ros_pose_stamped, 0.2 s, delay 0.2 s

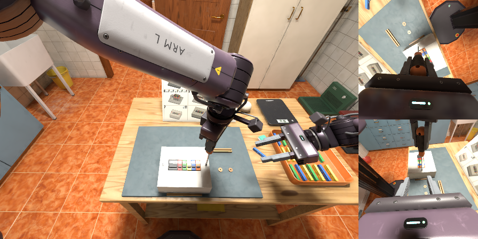R 380 -263 232, 1 86 -51, 100 -1 1, 46. L 402 -104 240, 0 0 -100, -81 58 0, 33. Base. Camera 133 -3 651, 67 1 -74, 1 -100 0
right_pose: {position: {x: 0.3803, y: -0.2628, z: 0.2323}, orientation: {x: -0.617, y: -0.612, z: -0.354, w: 0.346}}
right_gripper: {position: 0.0463}
left_pose: {position: {x: 0.4021, y: -0.1040, z: 0.2400}, orientation: {x: 0.458, y: -0.889, z: 0.000, w: 0.002}}
left_gripper: {position: 0.0326}
base: {forward: 0.0000, left: 0.0000, turn_left: 0.000}

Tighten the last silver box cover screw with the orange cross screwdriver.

right_pose: {position: {x: 0.3804, y: -0.2625, z: 0.2324}, orientation: {x: -0.617, y: -0.612, z: -0.354, w: 0.346}}
left_pose: {position: {x: 0.4027, y: -0.1023, z: 0.2463}, orientation: {x: 0.674, y: -0.739, z: 0.000, w: -0.001}}
left_gripper: {position: 0.0005}
base: {forward: 0.0001, left: 0.0000, turn_left: 0.000}
